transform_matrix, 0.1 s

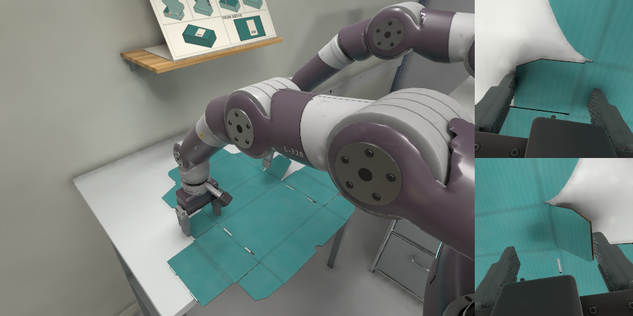R 596 -137 970, 6 13 -99, 1 -99 -13, 89. L 597 159 914, 2 -3 -100, 0 -100 3, 89. Base. Camera 160 417 1466, 61 -54 -58, -67 -74 -2
right matrix: 0.998 0.008 0.057 0.596 0.001 -0.992 0.127 -0.137 0.057 -0.127 -0.990 0.970; gripper: 0.089
left matrix: 1.000 -0.003 0.023 0.597 -0.002 -1.000 -0.026 0.159 0.023 0.026 -0.999 0.914; gripper: 0.089
base: 0.000 0.000 0.000

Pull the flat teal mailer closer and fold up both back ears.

right matrix: 0.997 0.009 0.074 0.596 -0.003 -0.985 0.171 -0.108 0.075 -0.170 -0.983 0.975; gripper: 0.087
left matrix: 1.000 -0.001 0.021 0.596 -0.001 -1.000 -0.020 0.155 0.021 0.020 -1.000 0.905; gripper: 0.087
